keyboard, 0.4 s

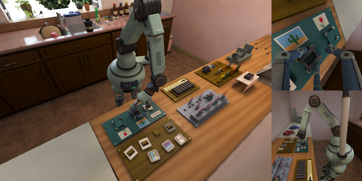R -4 659 512, -53 78 -34, -80 -32 51, 57, tips 0 -38 146, 29 17 146, -32 19 147. Base. Camera 694, 0 68 73, 100 -1 0

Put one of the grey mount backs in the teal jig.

> f5 x2
